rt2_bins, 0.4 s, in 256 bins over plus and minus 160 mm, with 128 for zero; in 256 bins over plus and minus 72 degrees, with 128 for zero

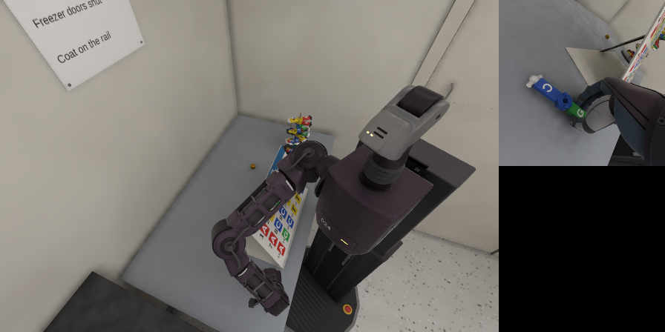R 276 -82 773, 0 0 -100, -54 -84 0, 18, tips 13 24 104, 20 55 105, 5 55 105, -8 34 55, -18 33 50. Base. Camera 442 99 1752, -35 -55 -76, -81 59 -5

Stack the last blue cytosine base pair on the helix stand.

0 128 128 128 128 128 128 252 129 135 126 127 125 127 128 125 127 128 128 127 128 128 127 128 128 128
